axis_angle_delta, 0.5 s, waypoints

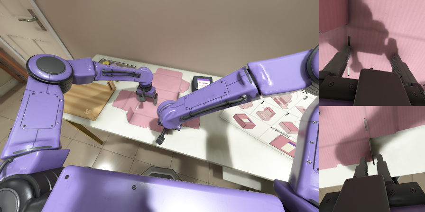R 365 -13 80, 25 -4 -97, -17 -98 0, 24. L 546 136 15, 0 0 -100, -17 -98 0, 94. Base. Head 7 56. Camera 117 9 617, 55 7 -83, 12 -99 0

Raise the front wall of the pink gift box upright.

right position: 1.5 -0.2 -5.1; gripper: 2.0
left position: 0.0 0.1 -0.9; rotation: 0.87 0.45 0.20 0.4; gripper: 9.4
base: 0.0 0.0 0.0
